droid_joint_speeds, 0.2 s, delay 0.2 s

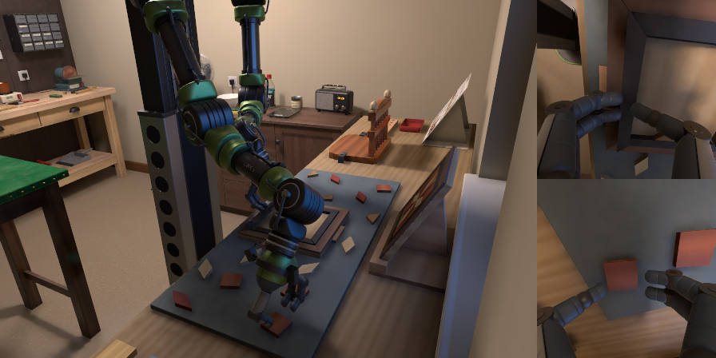R joints 24 27 54 -40 -75 -93, 555 -512 34, 0 0 -100, 21 98 0, 44, tips 0 -31 129, 12 30 131, -12 30 130. L joints -65 5 87 -37 -77 -110, 328 -154 48, 0 0 -100, 100 2 0, 10, tips 0 14 128, 12 -13 131, -12 -13 131. Torso joints 786. Base. Camera 841 -1023 581, -46 80 -39, 87 48 -5

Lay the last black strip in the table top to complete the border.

[0.00, 0.02, -0.05, -0.05, -0.02, 0.05, 0.65, 0.000, 0.000, 0.000, 0.000, 0.000, 0.000, 0.000, 0.000, 0.000, 0.02, 0.05, -0.09, -0.01, -0.03, -0.11, 1.00, 0.000, 0.000, 0.000, 0.000, 0.000, 0.000, 0.000, 0.000, 0.000, 0.000, 0.000, 0.000, 0.00]
